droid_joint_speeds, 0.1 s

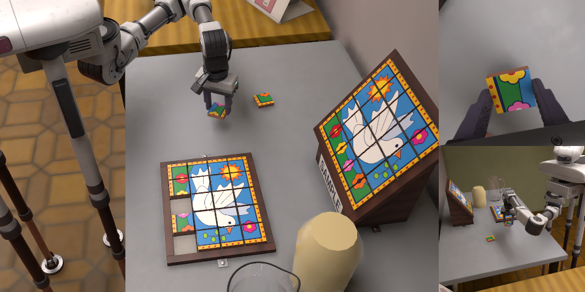R joints -33 95 73 136 77 98 34, 510 -189 70, 4 -1 -100, -66 75 -3, 50. Torso joints 617. Base. Camera 89 -1083 960, 29 62 -73, 90 -43 -1

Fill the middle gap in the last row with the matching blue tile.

[0.52, 0.28, 0.11, 0.04, -0.07, -0.25, 1.01, 0.58, -0.001, 0.000, 0.000, 0.00]
